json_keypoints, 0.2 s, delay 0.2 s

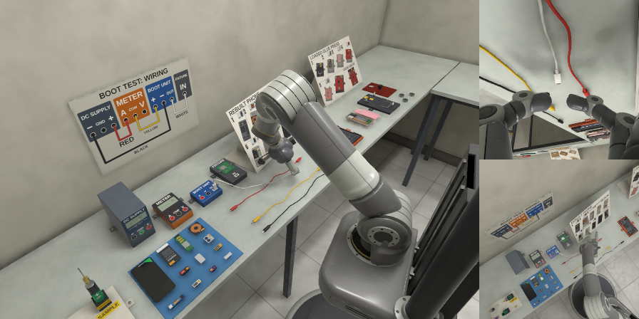R 442 -332 872, -23 -42 -88, 75 -65 12, 20, tips 0 -22 158, 30 125 157, 0 21 160, -30 125 157. Base. Camera 84 592 1721, 43 -64 -63, -85 -52 -6
{"arm": {"points": [469.7, -281.3, 977.2, 427.3, -319.3, 869.7, 457.1, -345.2, 874.5], "thumb": [0.0, -22.5, 157.5], "index": [30.3, 124.7, 157.0], "middle": [0.0, 20.6, 160.1], "ring": [-30.3, 124.7, 157.0]}, "base": [0.0, 0.0, 0.000]}

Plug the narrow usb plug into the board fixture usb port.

{"arm": {"points": [447.9, -256.3, 977.6, 406.4, -284.4, 866.7, 438.2, -308.4, 868.0], "thumb": [0.0, -22.6, 157.6], "index": [30.3, 124.4, 157.2], "middle": [0.0, 20.8, 160.3], "ring": [-30.3, 125.0, 157.2]}, "base": [0.2, 0.0, 0.000]}
